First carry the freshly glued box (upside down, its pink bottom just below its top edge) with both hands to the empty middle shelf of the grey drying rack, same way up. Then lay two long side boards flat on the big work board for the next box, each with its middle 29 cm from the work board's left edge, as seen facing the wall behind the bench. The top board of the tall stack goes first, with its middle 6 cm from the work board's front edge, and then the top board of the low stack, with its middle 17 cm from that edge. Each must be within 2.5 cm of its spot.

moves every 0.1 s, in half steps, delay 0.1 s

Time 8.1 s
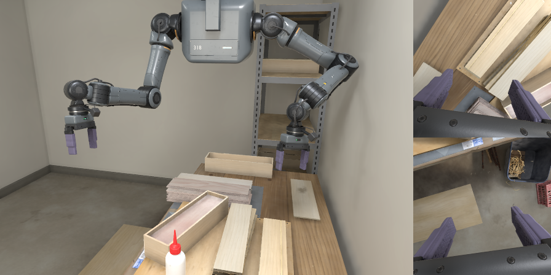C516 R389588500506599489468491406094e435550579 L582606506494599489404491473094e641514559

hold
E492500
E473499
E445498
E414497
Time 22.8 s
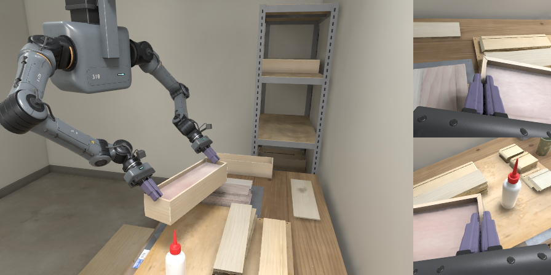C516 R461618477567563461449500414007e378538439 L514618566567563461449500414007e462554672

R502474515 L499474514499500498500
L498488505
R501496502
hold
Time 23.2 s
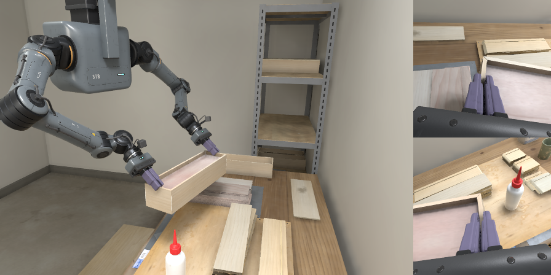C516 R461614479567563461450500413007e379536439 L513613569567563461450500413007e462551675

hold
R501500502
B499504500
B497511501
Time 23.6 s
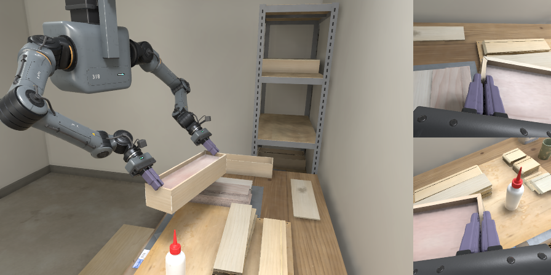C516 R461613479567563461450500413007e379536439 L513613569568563461450500413007e462552675

B495519503
B493526505
R502500503500500500500 B492533505
B490540506
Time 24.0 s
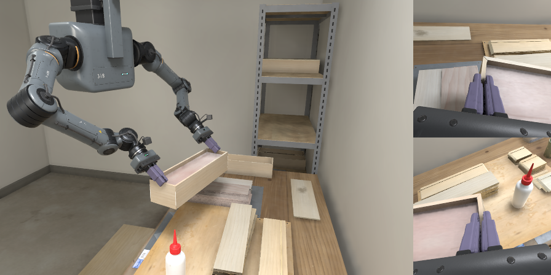C516 R465613491568563462451500413007e384536450 L516613582568563462451500413007e464552687

B488546507
B487551508
B486555509
B484559509
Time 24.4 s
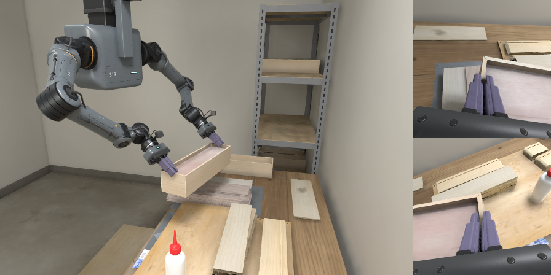C516 R474613516569563464453500412007e393536472 L522613608569563464453500412007e467552711

B483563510
B483565510
B483567510
B482567510
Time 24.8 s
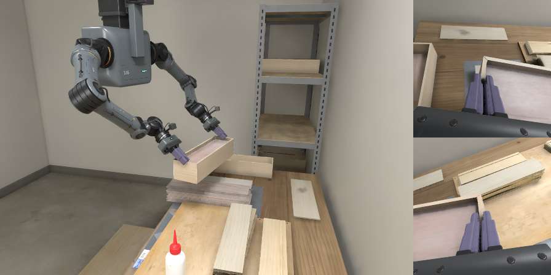C516 R483613548570563466456500410007e403536502 L529613641570563466456500410007e470552743

B482567511
B482566511
B483565510
B484562509
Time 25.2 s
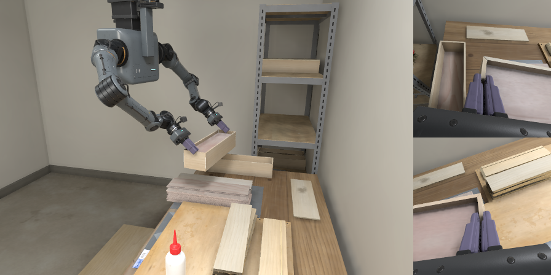C516 R491613581571563468459500409007e413536532 L534613676571563468459500409007e473552775

B485558509
B486553508
B487548508
B489543507
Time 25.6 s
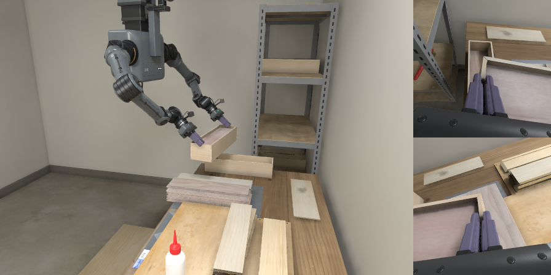C516 R497614608572563470461500408007e421537557 L538613704572563470461500408007e474552802

B491537506
B492530504
B494523503
B496516503
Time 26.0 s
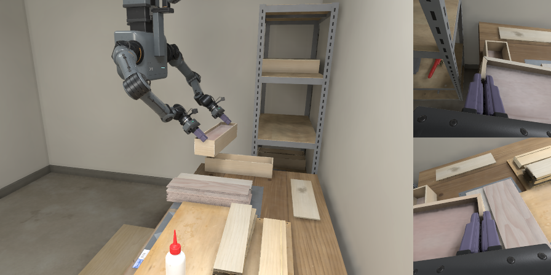C516 R500614624572563471463500407007e425537572 L539613720572563471463500407007e474552817

B498508502
B499504501
B500507501
B501515502
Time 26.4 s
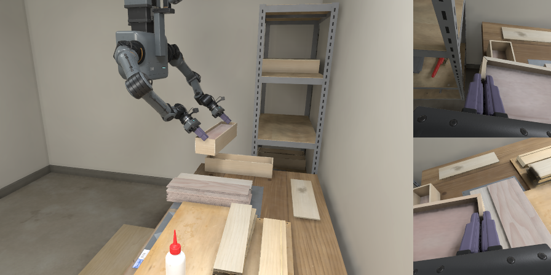C516 R501613626572563471463500407007e425537574 L540613723573562471463500407007e474552820

B501523503
B501531504
B501538506
B502544507
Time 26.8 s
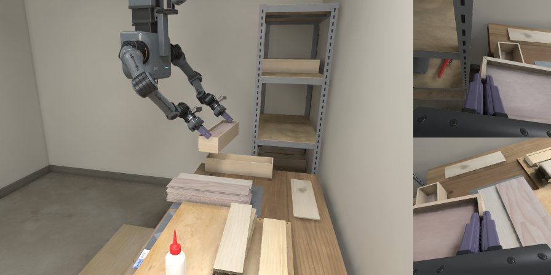C516 R508613640572563472464500407007e433536587 L545613737573562472464500407007e478552833

B502550508
B502555508
B502559509
B502563509
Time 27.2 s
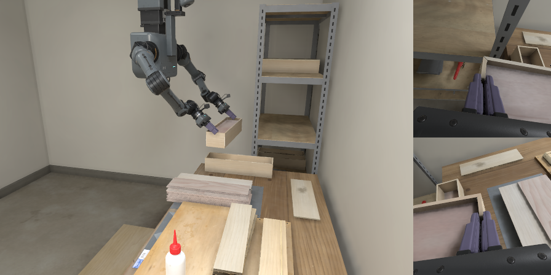C516 R519614665573563474467500406007e445537610 L554613763574562474467500406007e484552857

B502566510
B502568510
B502570511
B502570511
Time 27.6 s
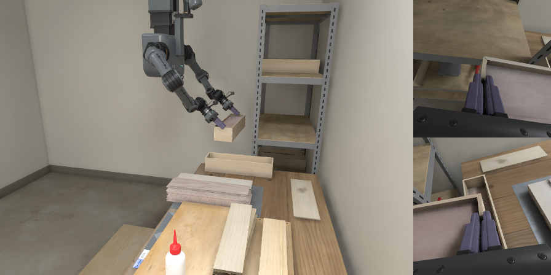C516 R532613696574563476470500405007e460537639 L564613796575562477470500405007e491552888

B502569510
B502567510
B502565510
B502562510
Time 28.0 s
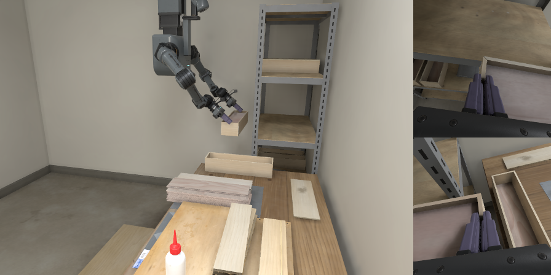C516 R544614728575563479473500404007e474537669 L572613828575562479473500404007e497552918

B502558509
B502553508
B502547507
B501541506
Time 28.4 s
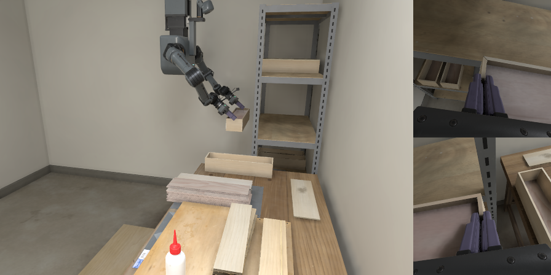C516 R553614754575563481475500403007e485537693 L579613855576562481475500403007e501552942

B501535505
B501527504
B501520503
B500512502
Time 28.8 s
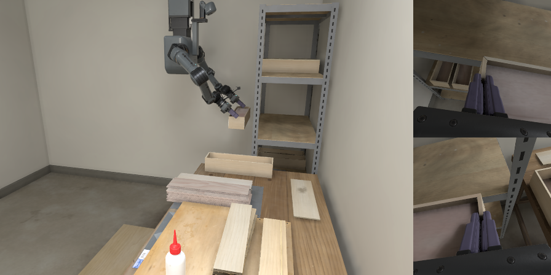C516 R557614767575563482476500403007e489537703 L582613868576562482476500403007e503552953

B500505501
hold
hold
hold
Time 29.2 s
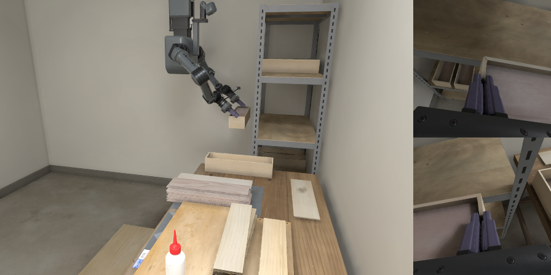C516 R558613769575563482477500403007e490537707 L582613870576562482477500403007e503552956

hold
R512500499 L512500499500500500500
R526500498 L526500498
R549500497 L549498497
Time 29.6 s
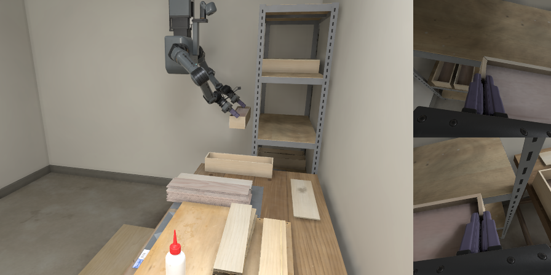C516 R560614769575563482477500403007e489538706 L585614870576562482477500403007e504552956

R569500496 L567498497
R587500494 L585500495
R595498494 L595500492
R599498493 L599498493
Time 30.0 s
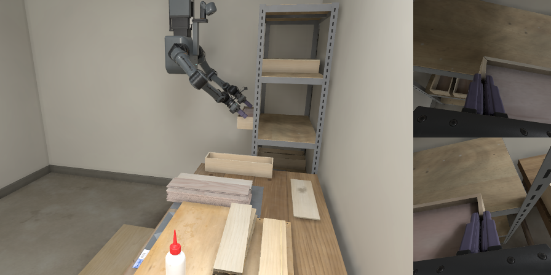C516 R578614767575563482477500403007e488544710 L603614869576562482477500403007e511555950

R601498493 L599498493
R599500493500500500500 L599500493
R601500493 L599500493
R601500495 L600500495
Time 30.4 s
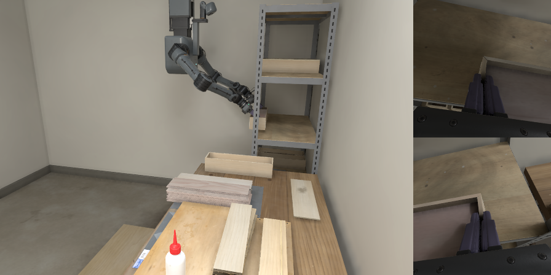C516 R601615766575563482477500403007e497547719 L625614867576563482477500403007e521558939

R599500493 L597500494
R591502493 L591504493
R581506494 L580508492
R564514493 L564516493
